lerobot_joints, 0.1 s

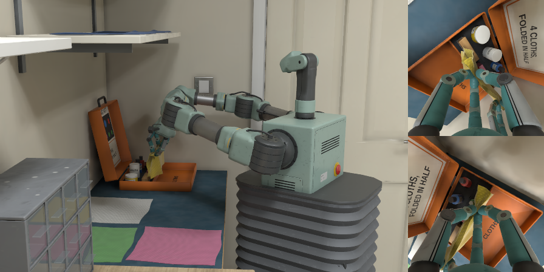R joints 98 13 -91 43 -122 86 -23, 765 -152 147, 45 3 -89, -77 -49 -41, 4, tips 0 -7 146, 7 9 147, -7 9 147. L joints 103 0 -98 58 -128 95 61, 680 -19 147, 43 6 -90, 78 49 40, 4, tips 0 8 146, 6 -8 147, -8 -9 147. Torso joints 313. Base. Camera -647 1506 643, 57 -80 -21, -81 -58 0
{"right_j1.pos": 98.2, "right_j2.pos": 13.4, "right_j3.pos": -91.1, "right_j4.pos": 43.4, "right_j5.pos": -122.0, "right_j6.pos": 85.7, "right_j7.pos": -23.3, "right_grip.pos": 3, "right_thumb_x.pos": 0.0, "right_thumb_y.pos": -7.4, "right_thumb_z.pos": 145.9, "right_index_x.pos": 6.7, "right_index_y.pos": 8.7, "right_index_z.pos": 147.0, "right_middle_x.pos": -7.0, "right_middle_y.pos": 8.6, "right_middle_z.pos": 147.0, "left_j1.pos": 102.9, "left_j2.pos": -0.3, "left_j3.pos": -97.9, "left_j4.pos": 57.8, "left_j5.pos": -127.6, "left_j6.pos": 95.4, "left_j7.pos": 60.6, "left_grip.pos": 3, "left_thumb_x.pos": 0.0, "left_thumb_y.pos": 8.0, "left_thumb_z.pos": 145.8, "left_index_x.pos": 6.3, "left_index_y.pos": -8.0, "left_index_z.pos": 146.9, "left_middle_x.pos": -7.6, "left_middle_y.pos": -8.6, "left_middle_z.pos": 147.3, "t1.pos": 313.0, "forward.pos": 0.0, "left.pos": 0.0, "turn_left.pos": 0.0}

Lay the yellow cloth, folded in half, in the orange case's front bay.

{"right_j1.pos": 97.1, "right_j2.pos": 16.5, "right_j3.pos": -91.3, "right_j4.pos": 49.8, "right_j5.pos": -123.2, "right_j6.pos": 84.8, "right_j7.pos": -19.2, "right_grip.pos": 0, "right_thumb_x.pos": 0.0, "right_thumb_y.pos": 2.8, "right_thumb_z.pos": 140.3, "right_index_x.pos": 5.2, "right_index_y.pos": 3.5, "right_index_z.pos": 145.3, "right_middle_x.pos": -5.6, "right_middle_y.pos": 3.3, "right_middle_z.pos": 145.5, "left_j1.pos": 101.8, "left_j2.pos": 0.3, "left_j3.pos": -98.2, "left_j4.pos": 61.3, "left_j5.pos": -128.8, "left_j6.pos": 94.9, "left_j7.pos": 64.0, "left_grip.pos": 0, "left_thumb_x.pos": 0.0, "left_thumb_y.pos": -2.2, "left_thumb_z.pos": 139.8, "left_index_x.pos": 4.9, "left_index_y.pos": -3.1, "left_index_z.pos": 145.4, "left_middle_x.pos": -5.5, "left_middle_y.pos": -3.2, "left_middle_z.pos": 145.5, "t1.pos": 313.0, "forward.pos": 0.0, "left.pos": 0.0, "turn_left.pos": 0.0}
